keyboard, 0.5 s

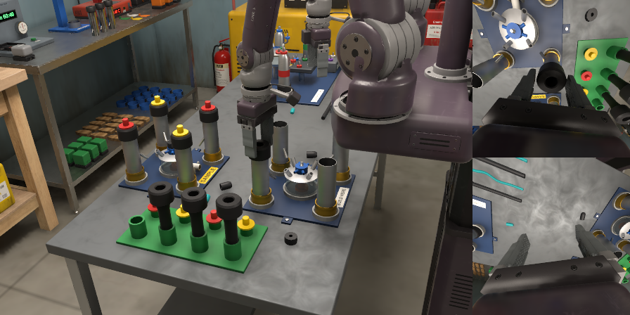R 216 450 1344, 0 100 0, 13 0 -99, 92. L 23 511 976, 0 100 0, -58 0 -81, 60. Base. Camera 681, -3 48 87, 100 6 0

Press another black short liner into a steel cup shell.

L> a44 r44 s28 z4
